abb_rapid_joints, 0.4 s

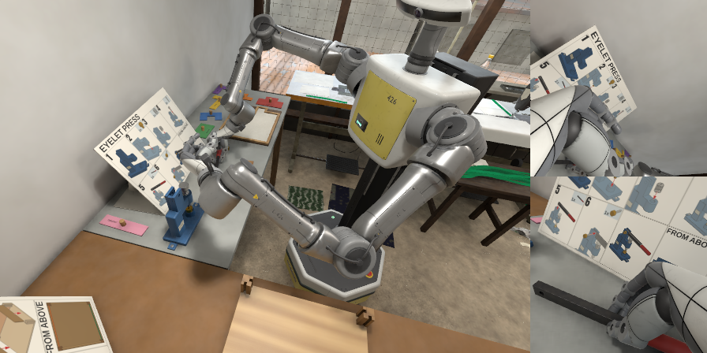R joints 84 68 -110 107 -146 35 -62, 618 -264 19, 9 33 -94, 97 -26 0, 6, tips 17 40 134, 25 62 135, 7 62 135, -11 44 62. L joints 47 24 -19 91 101 -56 66, 677 -44 301, -45 -87 17, -81 48 33, 22, tips 14 -24 134, 16 -78 135, 7 -47 80, -11 -43 72. Torso joints 694. Base. Camera 720 559 712, -27 -67 -69, -95 31 7
T_ROB_R: MoveAbsJ [84.4,67.9,-110.1,107.4,-146.3,34.6,-61.9], vmax, fine, tool0;
T_ROB_R: g_MoveTo 6.4;
T_ROB_R: Set_thumb [16.8,39.8,134.2];
T_ROB_R: Set_index [25.2,62.5,135.1];
T_ROB_R: Set_middle [7.5,62.4,134.9];
T_ROB_R: Set_ring [-10.7,44.4,61.9];
T_ROB_L: MoveAbsJ [47.1,23.5,-18.8,91.0,101.3,-56.5,66.5], vmax, fine, tool0;
T_ROB_L: g_MoveTo 22.0;
T_ROB_L: Set_thumb [14.2,-23.9,134.2];
T_ROB_L: Set_index [16.1,-77.7,135.1];
T_ROB_L: Set_middle [6.9,-46.5,79.9];
T_ROB_L: Set_ring [-10.7,-43.4,71.5];
Set_torso [694.2];
Set_base [0.0,0.0,0.0];

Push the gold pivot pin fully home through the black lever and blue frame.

T_ROB_R: MoveAbsJ [84.5,67.7,-110.0,107.4,-146.2,34.8,-61.9], vmax, fine, tool0;
T_ROB_R: g_MoveTo 0.0;
T_ROB_R: Set_thumb [19.4,65.2,123.5];
T_ROB_R: Set_index [23.1,50.5,130.3];
T_ROB_R: Set_middle [5.9,52.3,129.7];
T_ROB_R: Set_ring [-10.7,45.8,60.9];
T_ROB_L: MoveAbsJ [47.1,23.5,-18.8,91.1,101.3,-56.5,66.5], vmax, fine, tool0;
T_ROB_L: g_MoveTo 21.5;
T_ROB_L: Set_thumb [14.2,-24.9,134.2];
T_ROB_L: Set_index [15.5,-77.4,135.4];
T_ROB_L: Set_middle [6.8,-46.7,79.6];
T_ROB_L: Set_ring [-10.7,-43.4,71.6];
